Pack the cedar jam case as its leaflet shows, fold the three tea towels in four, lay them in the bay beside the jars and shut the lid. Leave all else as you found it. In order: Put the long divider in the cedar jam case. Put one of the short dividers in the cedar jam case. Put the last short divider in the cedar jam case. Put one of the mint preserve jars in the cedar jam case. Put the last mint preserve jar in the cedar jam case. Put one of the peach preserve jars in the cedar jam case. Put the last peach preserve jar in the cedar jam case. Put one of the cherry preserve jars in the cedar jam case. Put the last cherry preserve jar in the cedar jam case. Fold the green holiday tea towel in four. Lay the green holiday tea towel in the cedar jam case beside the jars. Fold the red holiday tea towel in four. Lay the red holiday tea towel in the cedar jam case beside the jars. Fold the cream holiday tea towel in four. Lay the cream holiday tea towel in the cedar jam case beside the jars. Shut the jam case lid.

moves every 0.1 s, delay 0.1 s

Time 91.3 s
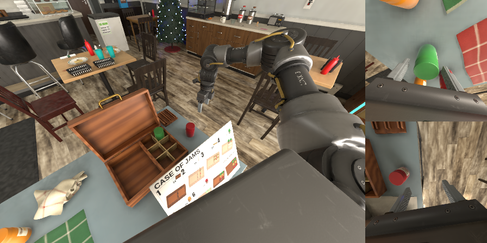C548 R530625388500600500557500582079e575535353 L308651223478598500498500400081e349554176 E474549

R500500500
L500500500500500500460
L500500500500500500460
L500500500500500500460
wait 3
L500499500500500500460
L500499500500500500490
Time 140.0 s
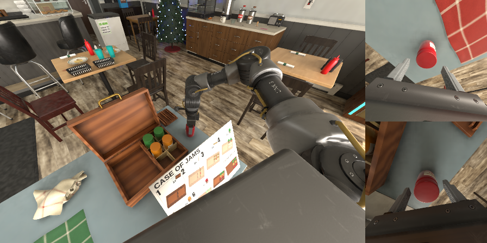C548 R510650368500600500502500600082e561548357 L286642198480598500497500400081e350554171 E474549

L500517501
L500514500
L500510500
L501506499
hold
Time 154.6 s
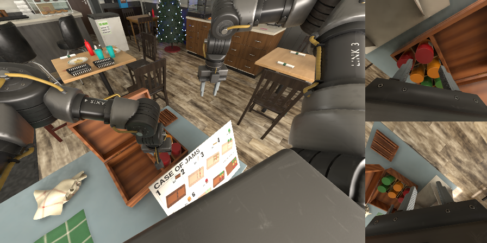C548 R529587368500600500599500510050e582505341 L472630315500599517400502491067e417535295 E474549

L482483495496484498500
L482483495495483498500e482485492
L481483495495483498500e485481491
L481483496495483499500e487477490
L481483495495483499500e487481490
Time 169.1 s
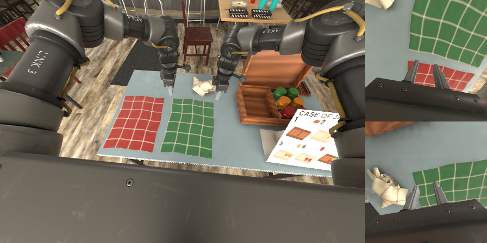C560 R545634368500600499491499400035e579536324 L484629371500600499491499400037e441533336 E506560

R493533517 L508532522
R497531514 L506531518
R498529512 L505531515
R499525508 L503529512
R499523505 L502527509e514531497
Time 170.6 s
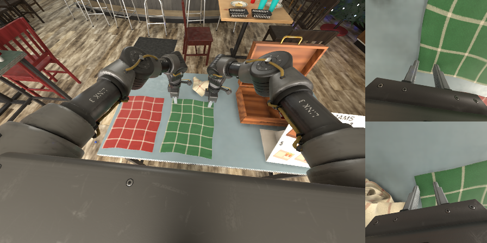C560 R542661375500600500491500400035e565561325 L487661382500600500491500400037e460564333 E506560

hold
hold
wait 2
R500502500 L500502500
R500504500 L500504500
R499505500 L500505500
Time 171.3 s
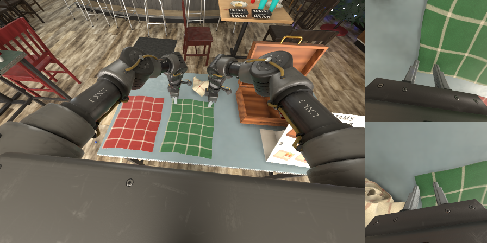C560 R542661375500600500491500400035e565562325 L487661382500600500491500400037e460564333 E506560

R500504500 L500504500
hold
R500501499
hold
hold
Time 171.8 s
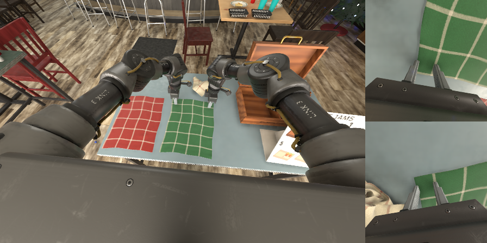C560 R542663375500600500491500400035e565563325 L487663382500600500491500400037e461565332 E506560

hold
R500501500 L500501500
R500502500 L500502500
R500503500 L500503500
R500503500 L500503500500500500497
R500504500
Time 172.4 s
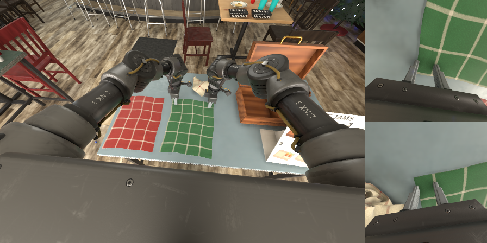C560 R543663376500600500491500400035e564564325 L487663383500600500491500400037e461566332 E506560

L500504500
hold
hold
R499503499500500500492 L500503499500500500494
R499504498 L500504498
R499504497499500500490 L499504497500500500495
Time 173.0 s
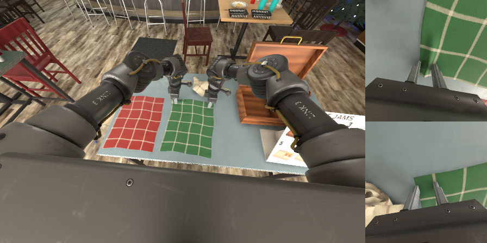C560 R542663375500600501491501400033e565563325 L488663382500600501491501400028e460566333 E506560

R500503496 L499503496
R500503497500500500492 L499503497499500500495
R500504497 L499503496
R500504497500500500496 L500504496500500500495
R500504496499500500500 L499503496
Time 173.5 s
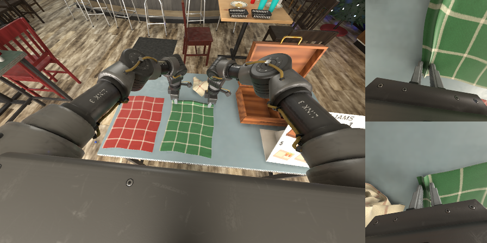C560 R542663374500600501491501400014e566563325 L487663381500600500491500400014e458565333 E506560

R500503496499500500495 L499503497499500500496
R500503496 L499503497
R500504496500500500495 L499504496499500500495
R500504496 L499504495
R500503496 L499503496
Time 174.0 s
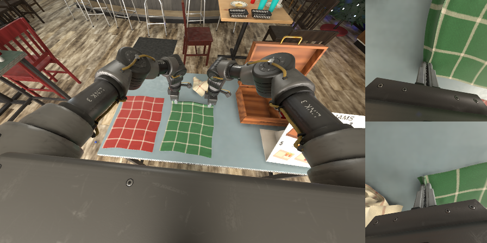C560 R542663372500600501491501400002e568562325 L487663379500600500491500400003e456564334 E506560

hold
hold
L500504499
hold
hold
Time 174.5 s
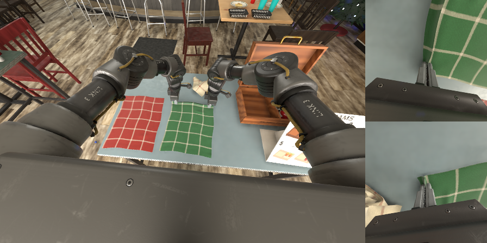C560 R542663372500600501491501400002e569562325 L487663379500600500491500400003e456564334 E506560

R500504500499500500500
hold
hold
R500502499 L500502498
R500500498 L499500497
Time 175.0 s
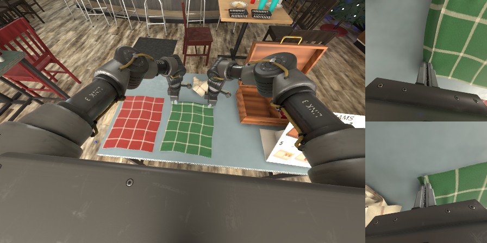C560 R542663372500600500491500400002e568562325 L487663379500600500491500400003e455564334 E506560

R500495496 L499496496
R500490494 L499490495
R500485492 L499485492
R499483490 L498482489
R498481487 L498482486501500500500
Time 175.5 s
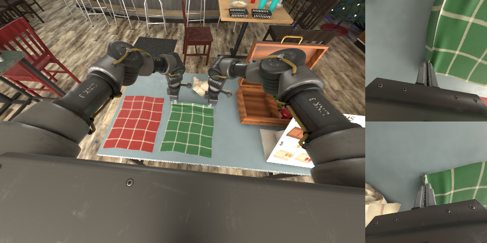C560 R542659369500600500491500400002e574557325 L487659376500600500491500400002e450558336 E506560

R497481484500500500500 L497481485
R497481482501500501500 L496481482
R497481480 L496481481501500500500
R497481479501500500500 L497481479
R496481479 L497481479501500500500
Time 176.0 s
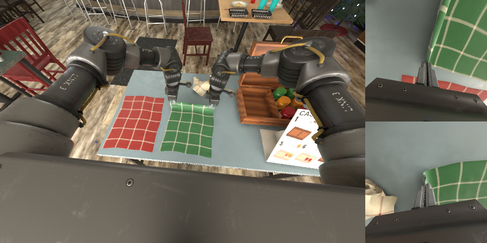C560 R540649360500600502491502400002e583550324 L485649367500600502491502400002e439550337 E506560

R496481479501500500500 L495481479
R496481480e509483498 L496481480501500500500e484484500
R497481480501500500500 L496481480e486483500
R497480480 L496481479501500500500e488484499
R496481479 L496482479e488487499
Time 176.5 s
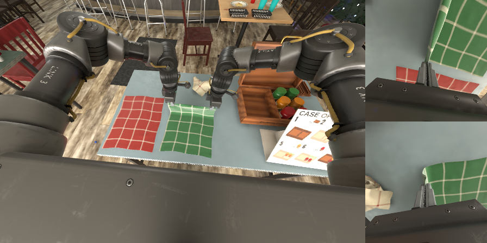C560 R539640349500600504491504400002e588542323 L483640356500600504491504400002e431542337 E506560

R496482479501500499500 L497482480501500500500e491486498
R496485479502500499500 L497485479501500500500
R497489477502500500500 L496488477502500500500
R497493476503500500500 L497492476503500499500
R497497475504500500500 L497497475504500499500
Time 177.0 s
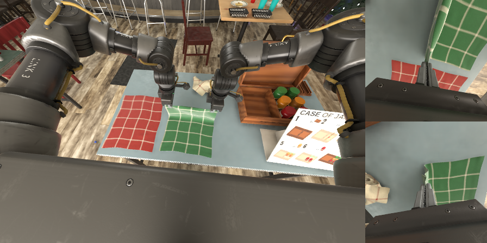C560 R537631338500600507491507401002e591536322 L482631345501600508491508401002e426536336 E506560

R497502475504500499500 L497503475504500500500
R497506477503500499500 L497506477503500500500
R497510479503500499500 L497510479503500500500
R497512480503500500500 L497512480503500500500
R496514481503500500500e488503504 L497514481503500500500
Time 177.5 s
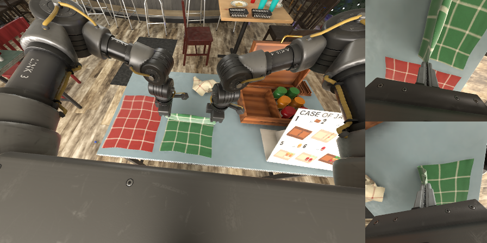C560 R536633327501599514491514401002e588539323 L480633334501599515491515401002e427539337 E506560

R496515482503500500500e482498505 L497515482502500500500
R497514483e482501504 L497515483502500500500
R497515482502500499500e484511504 L496515482502500500500
R497515482502500499500e486515503 L497515482503500500500
R497514483503500500500e484514503 L497514483503500500500e517506501
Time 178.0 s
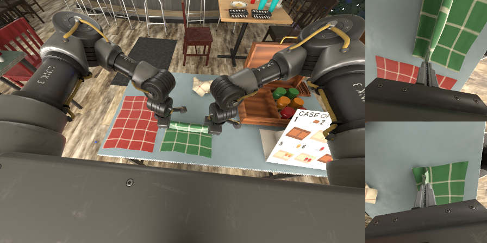C560 R534641318502598519491519402002e580543325 L479641325502598519491519402003e432546337 E506560

R497515483503500500500 L497515483502500500500e519502500
R497514483503500500500 L497513483502500500500e519504501
R497516482502500500500 L497516482502500500500e518515498
R496514483502500499500 L497514483503500499500e517516499
R496515483503500499500 L497515484503500499500
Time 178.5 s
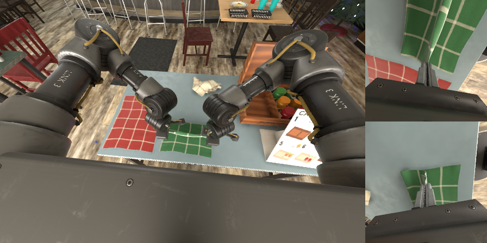C560 R532649309501597523491523403002e571552326 L478650316502597523492523403003e441551337 E506560

R497515484e472512500 L497515484
R498513487502500500500e473505499 L497514487502500500500
R499513489502500500500e476507498 L498513488502500500500
R499513491502500500500 L499512491502500500500
R499512492 L499512492502500500500
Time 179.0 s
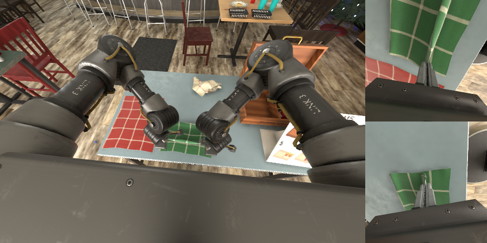C560 R531656302502596527491527404002e558557325 L477656309503596527492527404003e449560336 E506560

R499510494501500500500 L500511494
R500509495501500499500 L500509495501500500500
R500507497 L500506497
R499504498501500500500 L499504498
R500502499 L499502499
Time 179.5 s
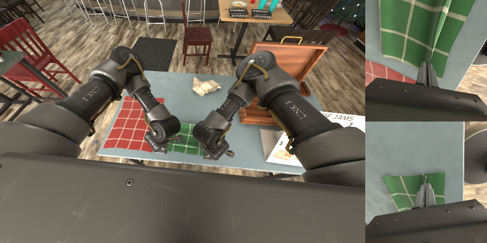C560 R531661300503596529491529405002e555562324 L476661306503596529492529405003e452565334 E506560

hold
hold
hold
R500499498499500500510 L500500498500500500506
R500499497498500500518 L500499497499500500518
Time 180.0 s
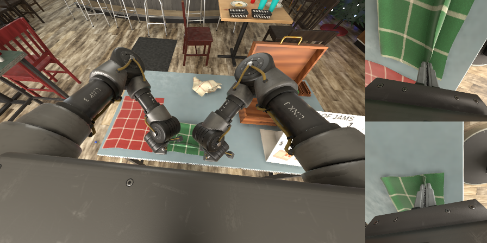C560 R531661299502596529491529405002e555562324 L476661306503596529492529405004e452565334 E506560

R499498495497500500500 L500498494497500501500
R499498493496500501520 L500497493495500501516
R499497491495500501500 L499498492494500501500
R499497491494500501512 L499498492494500500511
R499497491494500500500 L499497491494500500500
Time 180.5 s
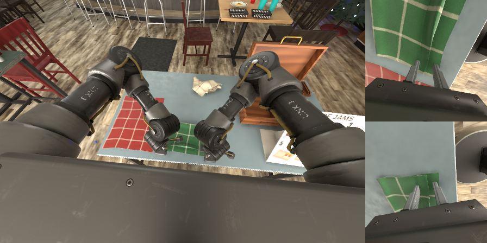C560 R531660296502598521491521403045e558561325 L476661303502598521492521403045e449564335 E506560

R499497491493500500503 L499496490493500501504
R499494489491500501500 L499494489491500501500
R499492488489500502500 L499493488490500501500
R498493490490500502500 L500493490490500500500
R499495493493500501500 L500495492492500500500
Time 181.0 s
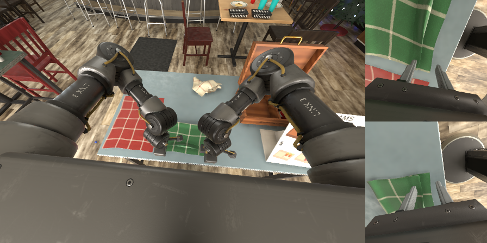C560 R530657290500600506491506401048e567559325 L475658297501600506491506401049e442561336 E506560

R500497496496500500500
hold
hold
hold
hold
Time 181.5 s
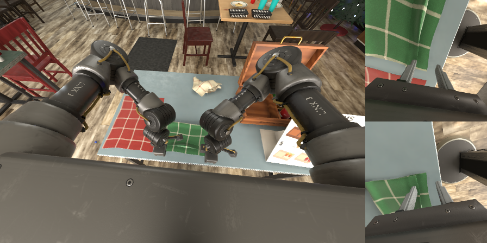C560 R530657289500600503491503400048e568558325 L475657296501600503491503400049e440561336 E506560

hold
L499500500
L499501500
hold
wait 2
R500501504 L500500505
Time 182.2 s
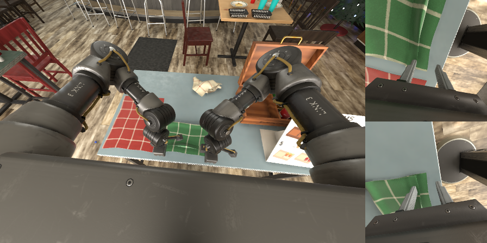C560 R530657289500600503491503400048e568558325 L475657296501600503491503400049e439561336 E506560

R501501509499500500500 L500500510499500501500
R503502515498500500500 L501501516498500501500
R503503519 L502503520498500500500
R503506517499500500500 L501505518498500500500e487498500
R502508511499500500500 L500508512e493500500
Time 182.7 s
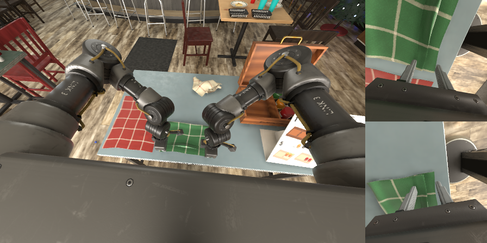C560 R531658296500600500491500400048e575558325 L476658304500600500491500400049e433560336 E506560

R501510504 L500510505e497504500
R501510501 L500511501e497509499
R500509500 L500509500
R500507500 L500506500
hold
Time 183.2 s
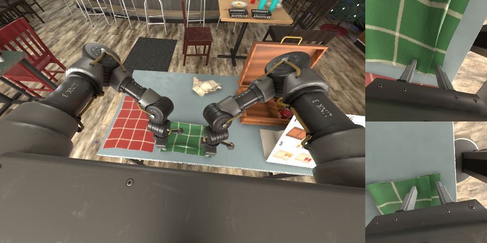C560 R531663298500600500491500400048e576562324 L476663306500600500491500400048e432563336 E506560

L501502499
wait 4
L500501500
hold
hold
L500500499
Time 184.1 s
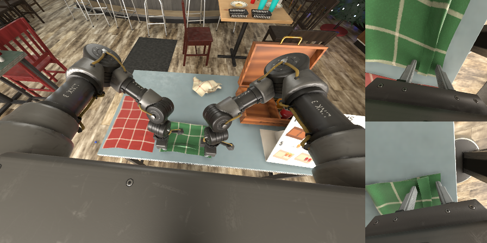C560 R531663298500600500491500400048e576562324 L476663305500600500491500400049e433563336 E506560

hold
R500501500
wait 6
R500500500 L500500500
hold
R500499500 L500499500
R500499499
R499499498 L500499498
R499499496 L500499496
R499499495 L500499494
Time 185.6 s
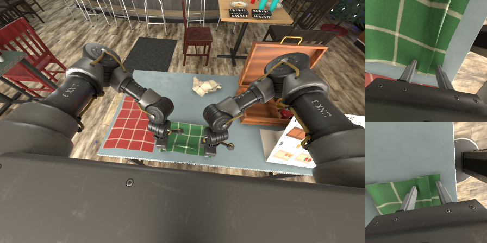C560 R531663297500600500491500400048e576562324 L476663305500600500491500400049e433563336 E506560

R500500494 L499500494
R500500494 L499500494
R500500495 L499500495
R499500495 L500500495
R499500494 L500500494
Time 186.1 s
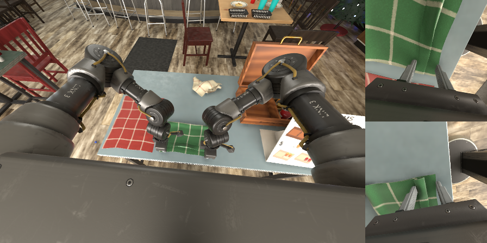C560 R531663294500600500491500400048e575563324 L475663302500600500491500400049e434564336 E506560

R499500495 L499500495
R500500497 L499500497
R500500498
L500500499
hold
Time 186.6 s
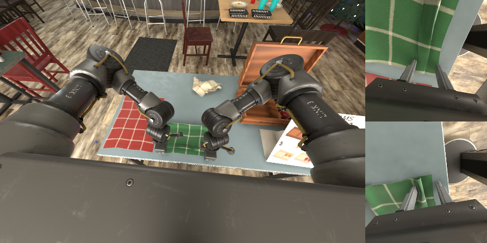C560 R531663293500600500491500400048e574563324 L475663300500600500491500400049e435564336 E506560

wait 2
R500499499 L500499499
R500497498 L500498498
R500496497 L500496497
R499496496 L500496497
R499496496 L500496497
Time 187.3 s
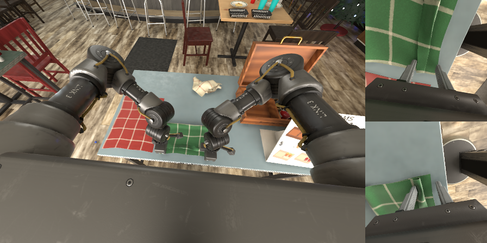C560 R531662292500600500491500400048e573563325 L475662299500600500491500400049e435564336 E506560

R499497497 L500497497
R500498498
hold
hold
hold
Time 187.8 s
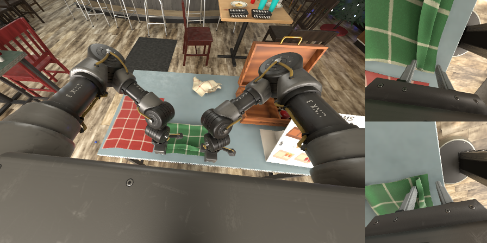C560 R531661290500600500491500400048e572562325 L475661299500600500491500400049e436563336 E506560

hold
R500498499 L500498498
R500497497 L499497497
R499496495 L499496496
R499496494 L499496495
R499496493 L500497494
R499497492 L500497493
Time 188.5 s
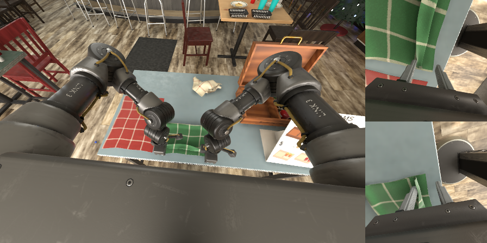C560 R531659289500600500491500400048e570561325 L475659297500600500491500400049e437562336 E506560

R499499490 L500498491
R499500489 L499499490
R499502489 L499501490
R499503489 L498501489
R499503490 L499502489
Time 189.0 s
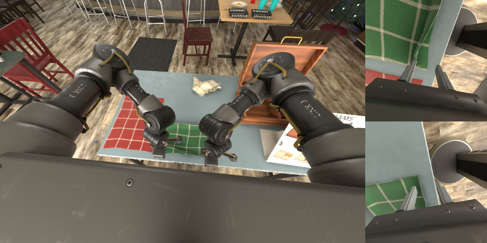C560 R530659284500600500491500400048e566563325 L475659292500600500491500400049e441564336 E506560

R499503491 L499503489
L499503491
R500501498 L499503492
hold
hold
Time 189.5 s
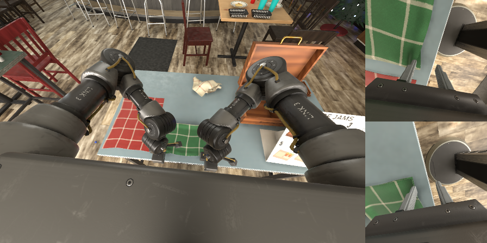C560 R530660281500600500491500400048e564565324 L474660288500600500491500400049e444567335 E506560

hold
R500497500 L500497501
R500494501 L501494502
R500490502500499500500 L501490503500501500500
R499487502500497500500 L502487505500503500500
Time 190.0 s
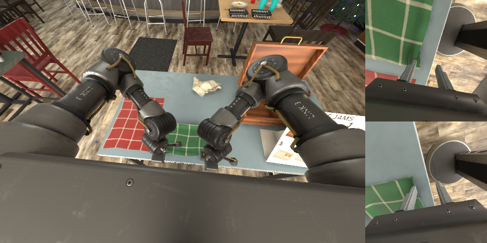C560 R530658281500600500491500400048e564563325 L474658288500600500491500400049e445564335 E506560

R498487503500495500500 L504486509500506500500
R497489504500492500500e496486501 L506489512499510500500
R496493504501489500500e494490501 L509493515499513500500
R495497504501487500500e494495500 L511497516498516500497
R495499504501486500500e496498500 L512499516498517500500
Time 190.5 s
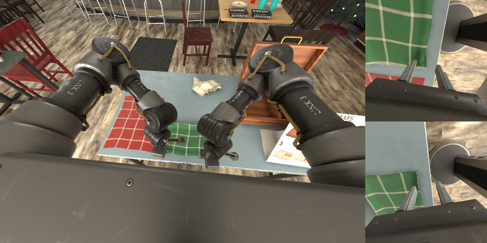C560 R528653283500600501507501400048e562557326 L478653294500600498472498404048e442558337 E506560

R495500504501486500500 L512500517499518499500
R494500504501486500500 L511500516499518499500e499493500
R494500504501485500497 L511499516499518499500
R494499504501485500500 L512499517499517499500
R495499504501486499500 L512499517499517499500
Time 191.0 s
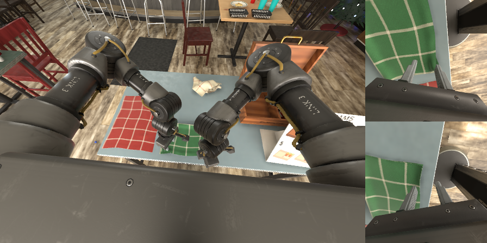C560 R525653285500600502532502405045e560557326 L484653303500600496444497417046e441555337 E506560

R495500504501486499500 L512500516499517499500
R494500504501486499500 L511500516498518499500
R494500503501486500500 L511500517498518499500
R494499504502486500500 L511499517499518499497
R495500504502486500500 L512499516499517499500
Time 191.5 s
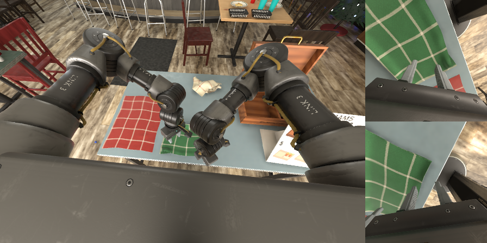C560 R522653287500600504554504416045e557556325 L489653312499600493421495439046e442553337 E506560

R495500504501486499500 L512499516499517499500
R495500504501486499500 L512500517499517499500
R494499504501486499497 L511500517499518498500
R494499504501486499500 L511500516499518498500
R494499504501485499500 L511499516499518498500e510492499
